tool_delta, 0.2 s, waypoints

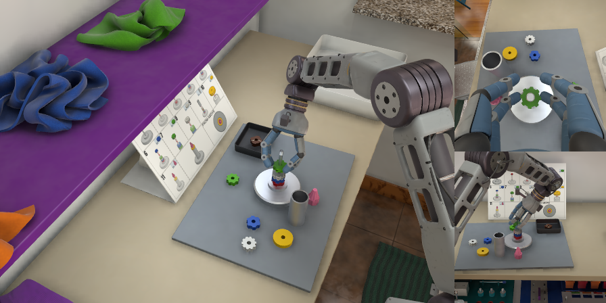R 135 850 802, -26 79 -56, -91 0 42, 32, tips 18 -24 147, 18 24 147, -18 25 147, -18 -24 147. Base. Camera 1821, 0 71 71, 100 1 0

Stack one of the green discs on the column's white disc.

R490500513499500502499t500500500i500498500m500491498r500507498 B500500500
